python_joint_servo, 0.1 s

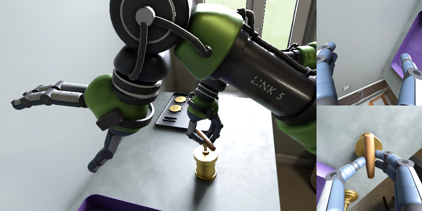R joints -27 10 87 11 -62 162, 525 20 160, -4 -4 -100, -73 -68 6, 15, tips 0 -15 144, 12 17 147, -12 17 147. L joints 11 17 109 0 -103 0, 682 343 406, 87 18 -46, -45 -9 -89, 126, tips 0 75 145, 12 -74 147, -12 -74 147. Torso joints 806. Base. Camera 429 525 598, 37 -78 -51, -93 -36 -12
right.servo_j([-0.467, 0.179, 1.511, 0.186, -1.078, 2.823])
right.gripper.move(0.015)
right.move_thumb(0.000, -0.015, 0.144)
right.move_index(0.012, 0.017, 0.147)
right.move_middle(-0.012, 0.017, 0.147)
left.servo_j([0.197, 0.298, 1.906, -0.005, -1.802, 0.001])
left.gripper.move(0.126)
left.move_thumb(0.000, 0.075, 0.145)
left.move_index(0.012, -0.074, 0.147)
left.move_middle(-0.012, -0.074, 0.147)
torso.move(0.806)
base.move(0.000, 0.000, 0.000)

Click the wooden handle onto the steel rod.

right.servo_j([-0.467, 0.172, 1.533, 0.184, -1.092, 2.826])
right.gripper.move(0.018)
right.move_thumb(0.000, -0.017, 0.143)
right.move_index(0.012, 0.020, 0.147)
right.move_middle(-0.012, 0.020, 0.147)
